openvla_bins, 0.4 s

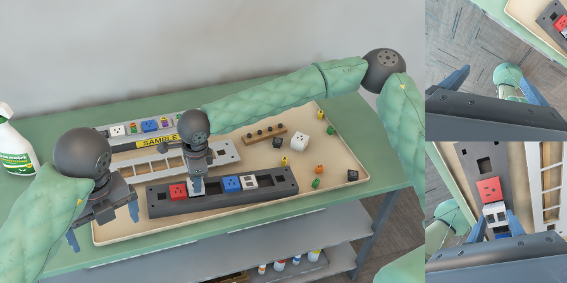R -47 112 1190, -1 71 70, -20 -69 70, 44. L -205 169 810, -1 71 70, 83 -38 40, 110. Camera 1004, 1 -71 -70

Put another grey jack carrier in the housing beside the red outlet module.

129 133 133 128 128 128 72 128 128 128 128 128 128 255
